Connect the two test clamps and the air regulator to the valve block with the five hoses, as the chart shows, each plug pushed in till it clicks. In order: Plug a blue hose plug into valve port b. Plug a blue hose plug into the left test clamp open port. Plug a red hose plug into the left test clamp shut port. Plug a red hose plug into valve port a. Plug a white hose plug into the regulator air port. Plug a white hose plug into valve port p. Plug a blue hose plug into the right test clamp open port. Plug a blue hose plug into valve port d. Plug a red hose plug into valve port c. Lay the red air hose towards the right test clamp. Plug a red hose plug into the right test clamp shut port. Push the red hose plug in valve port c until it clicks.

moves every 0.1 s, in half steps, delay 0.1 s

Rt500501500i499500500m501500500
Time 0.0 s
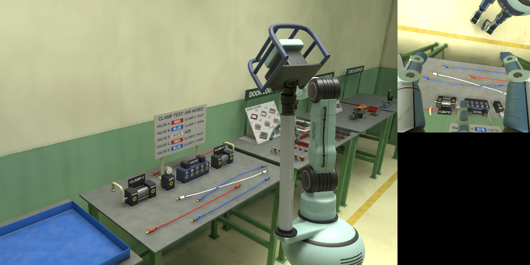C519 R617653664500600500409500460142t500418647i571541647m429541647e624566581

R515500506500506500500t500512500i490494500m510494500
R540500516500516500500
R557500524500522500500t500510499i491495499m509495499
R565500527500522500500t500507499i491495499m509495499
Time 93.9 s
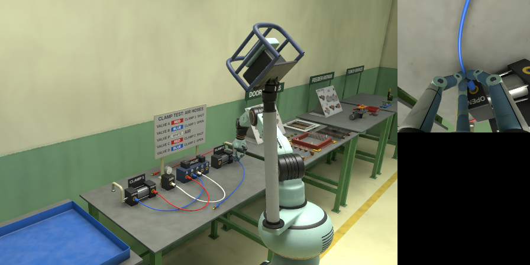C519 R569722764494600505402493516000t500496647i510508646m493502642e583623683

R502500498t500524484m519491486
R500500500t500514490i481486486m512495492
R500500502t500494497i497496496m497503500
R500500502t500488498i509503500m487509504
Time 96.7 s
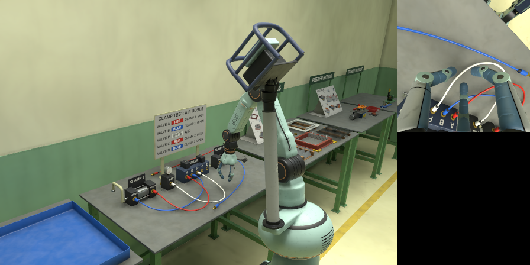C519 R542712671498600500443499418033t500475647i521512646m479512647e572576631

R466504396498466500500
R466504398498464500500
R468508399500464500500
R469514403500466500500
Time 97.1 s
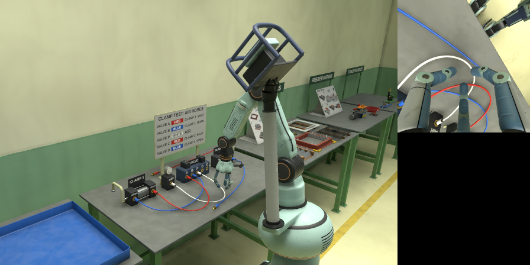C519 R535713648499600500467500406033t500475647i521512646m479512647e570574623

R473518418498466500500
R478518438498468498500
R488510468500480500500
R495502489
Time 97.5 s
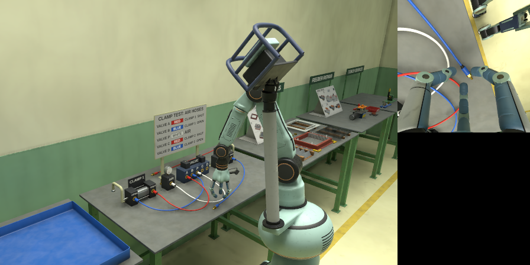C519 R530717632501600501491501400033t500475647i521512646m479512647e566575619

hold
hold
R489520507498498500500
R481540509498496500500
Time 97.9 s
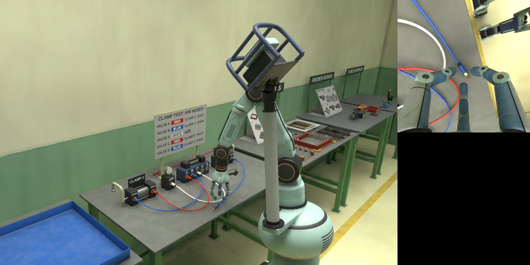C519 R530717631500600501493500400033t500475647i521512646m479512647e564577620

R483550510
R489552507500498500500
R495542503
R500530500
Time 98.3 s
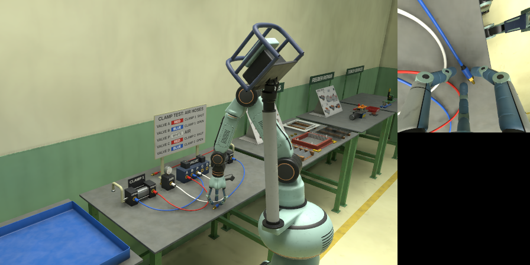C519 R527728633501600499495499400033t500475647i521512646m479512647e553584625

R500516500
hold
hold
R510502516500500500500m499501500
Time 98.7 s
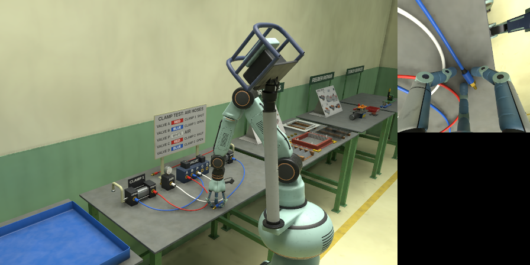C519 R527730633500600500495500400032t500476647i521512646m480512646e552585626

R519496527
R513496522
Rt500505500i496498500m504497500
R500502500t500506500
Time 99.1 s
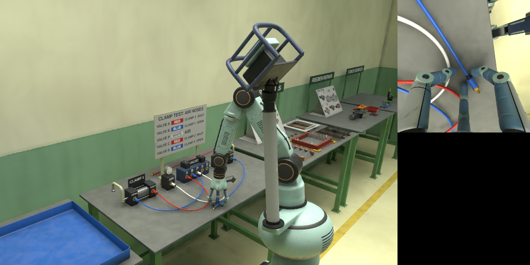C519 R529730637500600500495500400033t500476647i521512646m479513647e554584627

R500504500t500506500i496498500
Rt500506500i496498500m504497500
R500502500t500505500i496498500m504498500
Rt500506500i496498500m504498500
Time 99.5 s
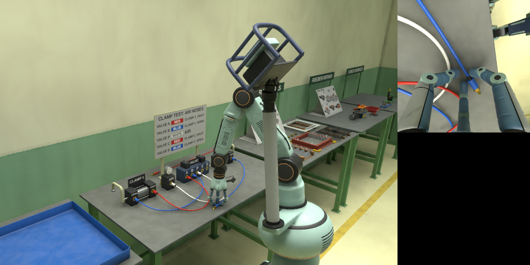C519 R529730637500600500495500400020t500484647i516509647m484509647e554584628

R500504498t500505500i496497500m505498500
Rt500505500i498499500m505498500
R500506500t500505500i500501500m501500500
Rt500506500m500501500
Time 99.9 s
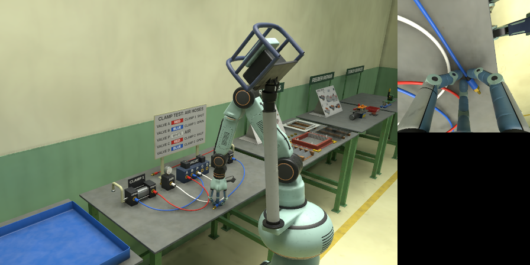C519 R529730637500600500495500400012t500490647i514507647m487507647e554584628

R502508500t500506500i500501500
Rt500506500
Rt500506500
Rt500505497i494495497m507496497
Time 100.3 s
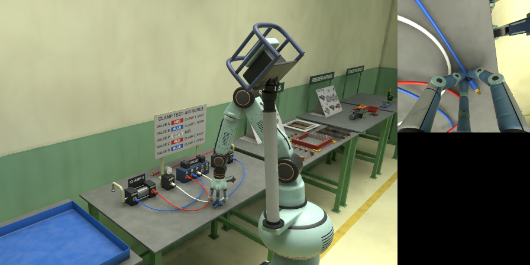C519 R529730637500600500495500400010t500495647i515510647m486508647e554584628

Rt500513492i482488490m518489490
Rt500521485i473482481m527484481
R500502498t500523484i471482479m526485480
R500488498500504500500
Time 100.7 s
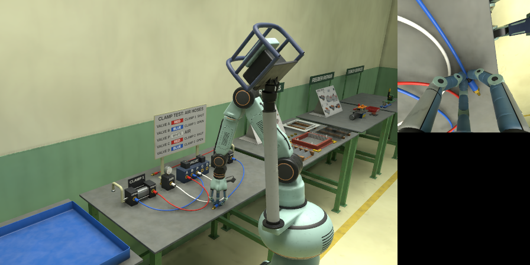C519 R529730637500600500495500400001t500497646i512509646m492504644e554584628

R500472502500512500500i473483480m524487481
R502456514498524500500
R504448531498532502500
R506452543500536502500
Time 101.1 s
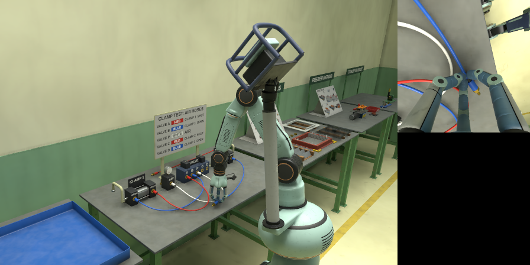C519 R529723639500600500482500402001t500497646i511508646m492503644e561579625

R507460553500538500500
R506470559498538500500
R507478564498538500500
R507486566500536500500
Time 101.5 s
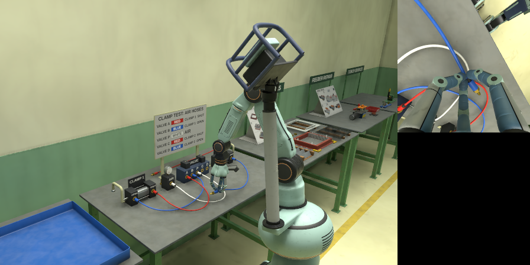C519 R531715651499600499454498411001t500497646i511508646m492503644e567577627

R507494566502536500500
R507498568502538500500
R507500566500538502500
R509500566500536502500
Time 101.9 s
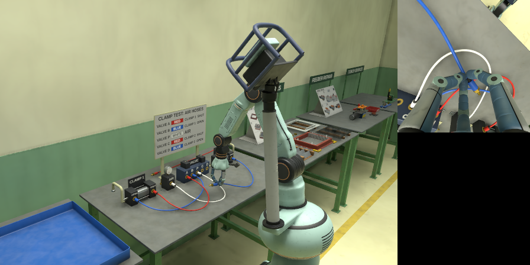C519 R532714666498600499431498428001t500497646i512508646m492504644e568579633

R509500566500536500500
R507500566502538500500
R507500566502538502500
R509500564500536502500
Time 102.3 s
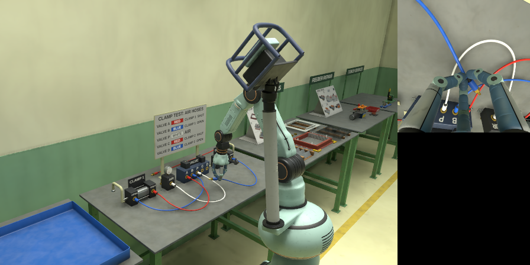C519 R534714681497600500413497450001t500497646i512508646m493504644e568582639

R509500564500536500500
R507502564502536500500
R507504566502538500500
R507508564502538502500
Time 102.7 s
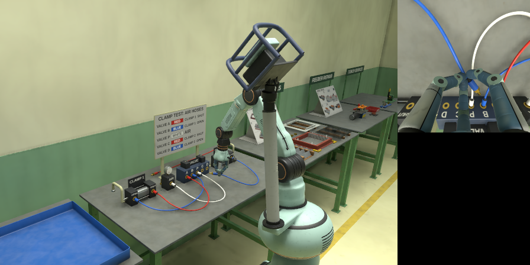C519 R535714695496600501403496477001t500497646i512508646m493504644e568586646

R508512562502536502500
R502518561502536500500
R496524558502538500500
R486526546502538502500
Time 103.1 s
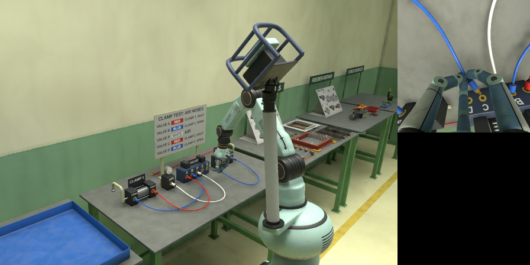C519 R536717709496600503400496505000t500498646i512507646m493504644e566593654

R479524533502534502500
R486512516502520500500
R495504505
hold
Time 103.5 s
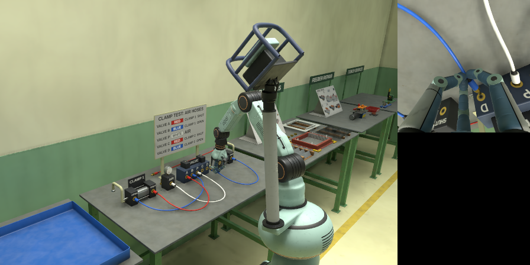C519 R533721715496600504403495525000t500498646i512507646m493504644e564597658

hold
R495502505500502500500
R490506513498506498500
R488504513
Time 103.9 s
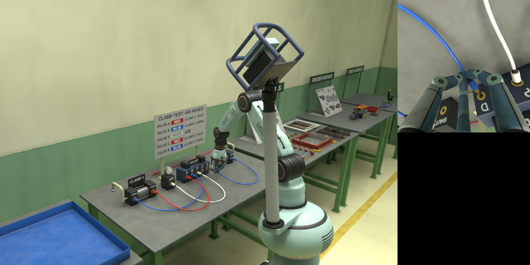C519 R532722716496600504404495526000t500498646i512507646m493504644e563599659

R491502509
R493500507
R495502507
R493502509
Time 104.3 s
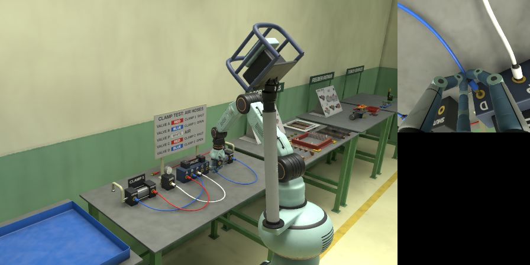C519 R530722718497600504404496528000t500498646i512507646m493504644e563601660

R491500509
hold
hold
hold
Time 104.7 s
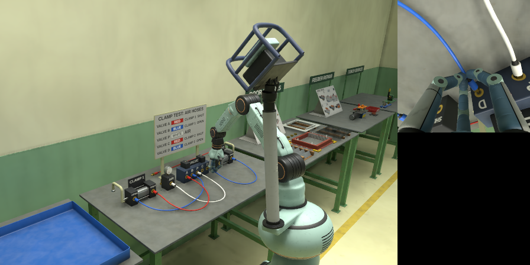C519 R529722719497600504404496528000t500497646i512507646m493504644e562601660

R493498505
R489496507
R487496508
R486498512
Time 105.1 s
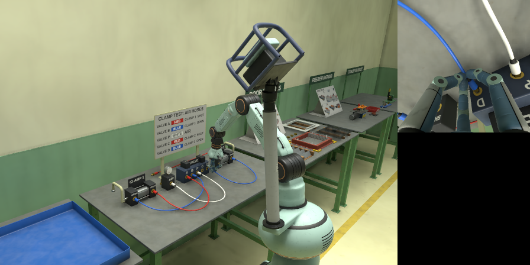C519 R528722720497600503404496528000t500497646i512507646m493503644e561602660

R486498512
R486500514
R484500516
R484500516
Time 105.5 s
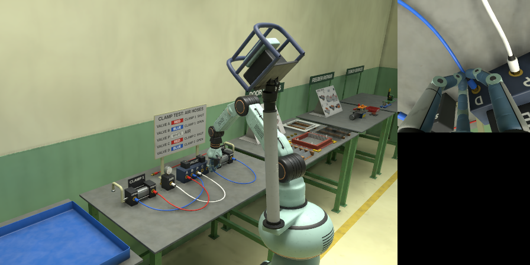C519 R526722721497600503404497528001t500496647i512505646m493502644e561604661

hold
hold
R495500503
R502500498
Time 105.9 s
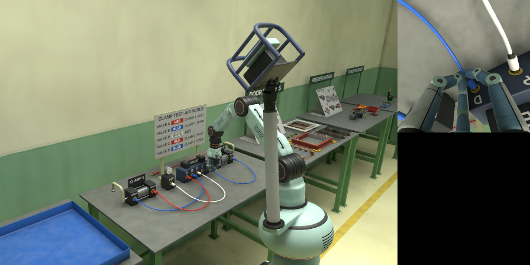C519 R526722721497600503404497527001t500496647i512505646m493501644e561604661

R505500497
R507500495
R505500495
Rt500520487i476487483m520489485
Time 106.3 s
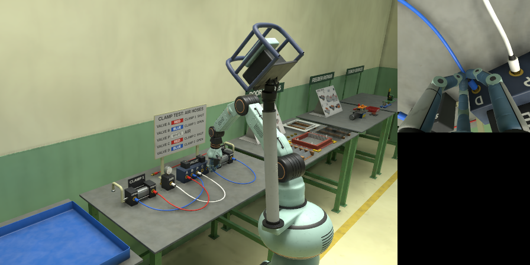C519 R527722721497600504404496528000t500497646i512506646m493503644e561602661

R500498498t500511491i483491488m513493490
R500498500t500493498i497499497m498502499
Rt500485500i508505500m487508502
Rt500479501i509507501m486510503
Rt500480502i509507501
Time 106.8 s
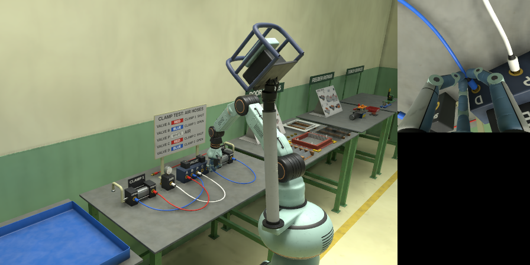C519 R527722721497600504404496528014t500487645i515508645m487506644e561603661

Rt500491501i505503501
R502496500t500499500i501501500
R509478495498504500500i499499500m500500501
R517454490498510500500
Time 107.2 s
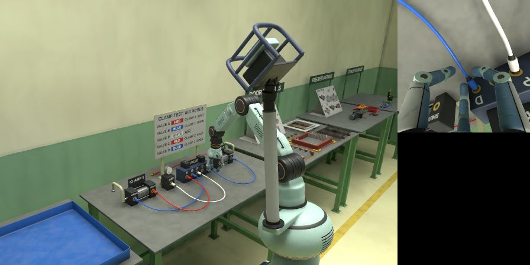C519 R527721721497600504404496528034t500474647i522513647m479513646e562601660

R542436488500522500500m500499500
R564430489498532498500
R578430489496534497500
R584430489498536498500
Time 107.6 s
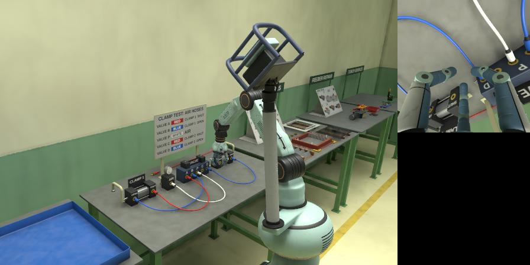C519 R538707718498600503411497545033t500475646i521512647m479512647e570590653

R586430490498536498500
R586428490496536499500
R584430489496536499500
R584430491498536498500
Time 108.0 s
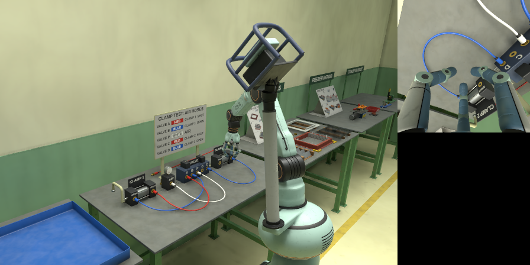C519 R557691716499600502427497568033t500475646i521512647m479512647e581580644

R584432489496534497500
R582432489496536497500
R572440492496536499500
R559452494498534500500
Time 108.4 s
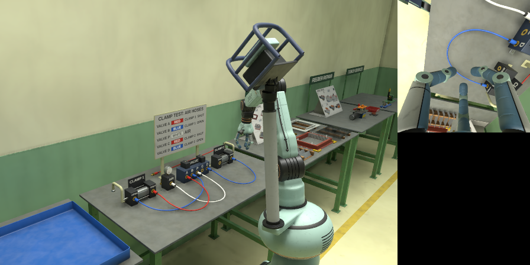C519 R575676714499600501448499585033t500475646i521512647m479512647e588574636

R535474497498520498500
R510492499498506498500
hold
hold
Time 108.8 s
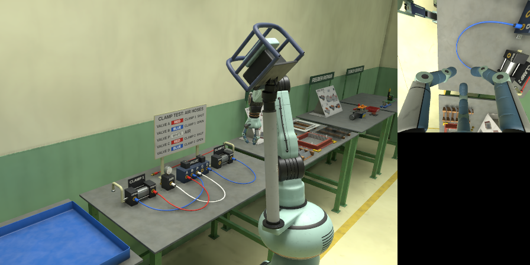C519 R581671713500600500459500591033t500475646i521512647m479512647e589573634

hold
R500510498e500510500
R500526498e500526498
R502540498e498540500
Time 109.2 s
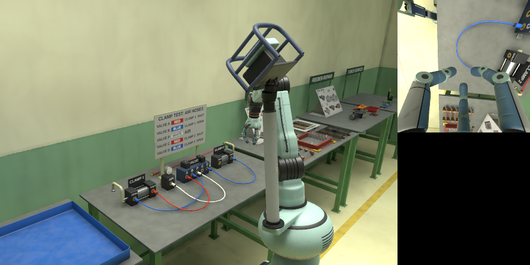C519 R581673713500600500458500591033t500475646i521512647m479512647e589576634

R502546500e498544502
R500548502e497544504
R498542502e498542502
R498538500e498540500
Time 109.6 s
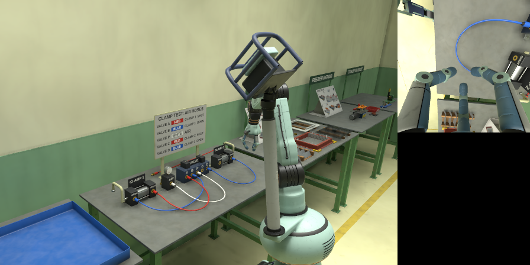C519 R581683713500600500458500591033t500475646i521512647m479512647e589585634

R498540500e498540500
R500538500e498538500
R500534500e498538500
R500526500e499536496
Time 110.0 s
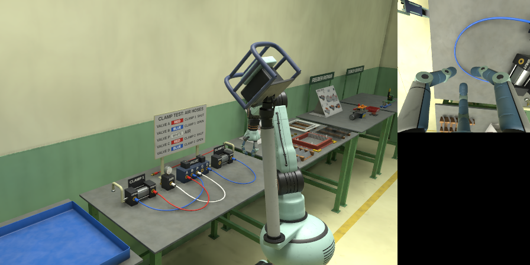C519 R581692713500600500458500591033t500475646i521512647m479512647e588594634

hold
hold
hold
hold
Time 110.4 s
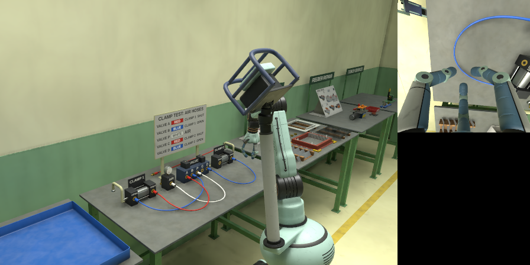C519 R581694713500600500458500591033t500475646i521512647m479512647e588597634

hold
hold
B502497500
B505493500
B509488500
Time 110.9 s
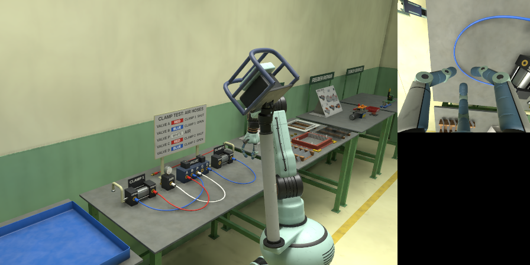C519 R581694714500600500458500591033t500475646i521512647m479512647e588597635

B513484500
B516479500
B519475500
B522472500
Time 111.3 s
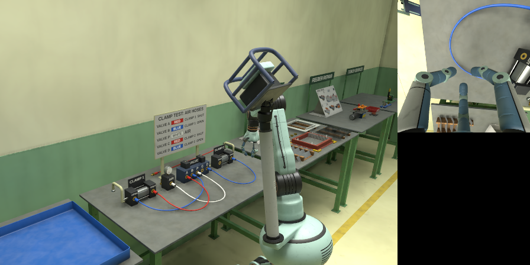C519 R582694724500600500458500591033t500475646i521512647m479512647e590597646

B524469500
B526466500
B527465500
B528464500
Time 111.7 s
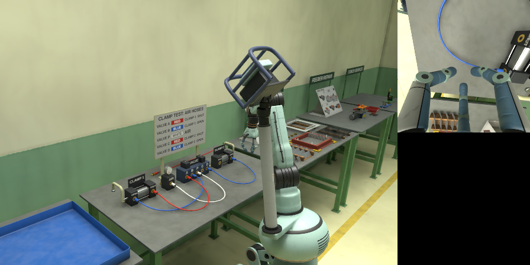C519 R585694742500600500458500591033t500475646i521512647m479512647e592597665

B528464500
B527465500
B526465500
B526466500
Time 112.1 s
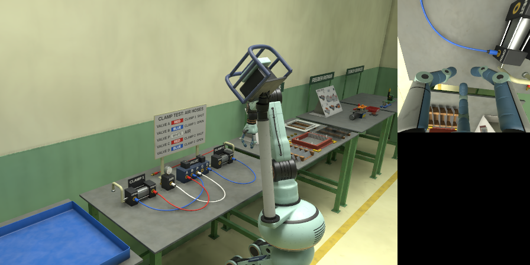C519 R587694762500600500458500591033t500475646i521512647m479512647e594597685

B525469500
B523471500
B519475500
B516479500
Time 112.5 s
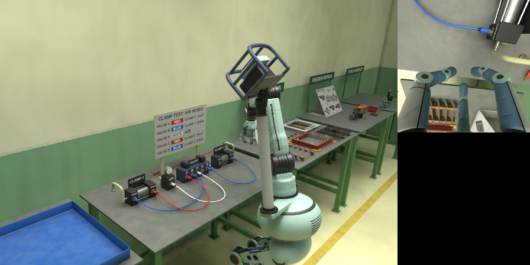C519 R589694779500600500458500591033t500475646i521512647m479512647e596597701

B513483500
B509488500
B506493500
hold
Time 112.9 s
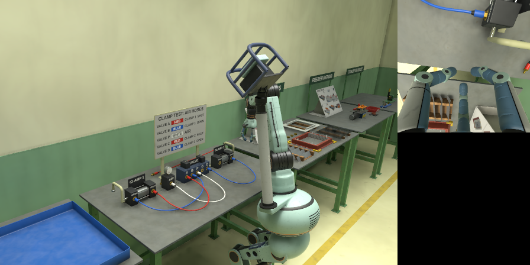C519 R590694788500600500458500591033t500475646i521512647m479512647e597597709

hold
hold
hold
hold
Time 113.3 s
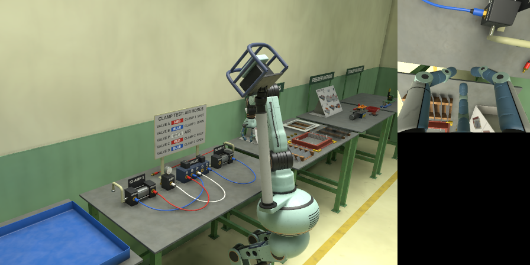C519 R590694788500600500458500591033t500475646i521512647m479512647e597597708

R485498508500504500500
R465494517500510500500
R446490539500516500500
R431488559500518500500
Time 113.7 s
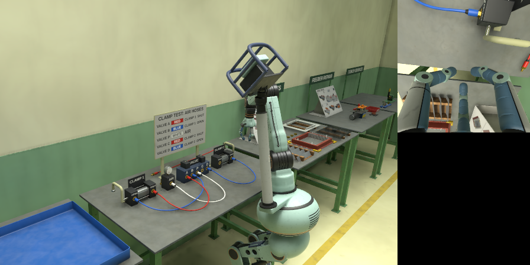C519 R585693791500600500463500593033t500475646i521512647m479512647e595599712

R423490572500520502500
R421494576502522502500
R421502576502524502500
R421508576502524502500
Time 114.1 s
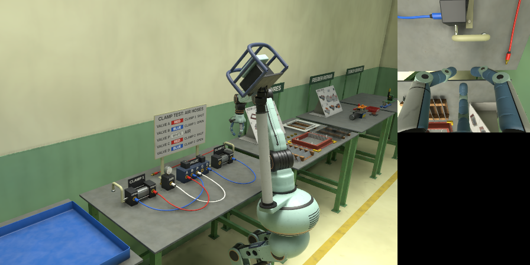C519 R568691807500600500479500598033t500475646i521512647m479512647e588610727

R423512574504524503500
R423516574505524505500
R428534571505524505500
R435554564507526505500
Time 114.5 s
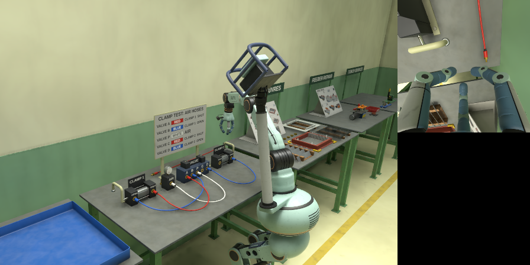C519 R550694823499600502497498600033t500475646i521512647m479512647e580629742

R447574551509526507500
R458584539509522507500
R470576530509518505500
R479560521508514503500
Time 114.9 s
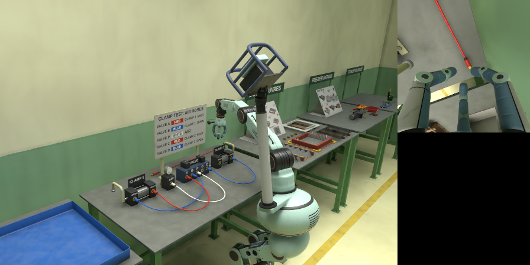C519 R539711833496600507516494599033t500475646i521512647m479512647e575644749

R490534511506508503500
R497510504
hold
hold
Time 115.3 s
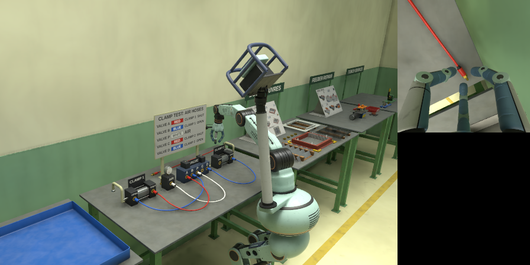C519 R537717835495599511521491597033t500475646i521512647m479512647e575645749

R505518493494500497500
R508538483489500494500
R508552483489500494500
R506552487492500497500
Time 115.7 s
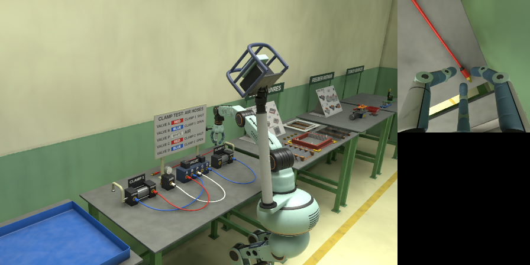C519 R538722833497600506521495598033t500475646i521512647m479512647e574648751

R503544492
R500530498
R500516500
hold
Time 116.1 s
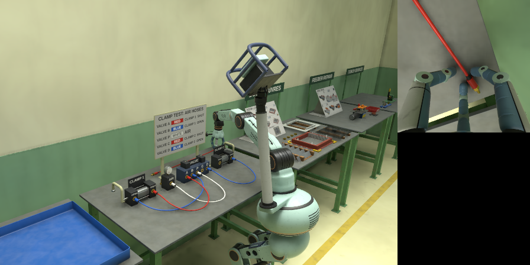C519 R539730831498600503521497598032t500476646i521512647m479512646e574651751

hold
R502500500500498500500t500500501m500501500
R502496500
hold
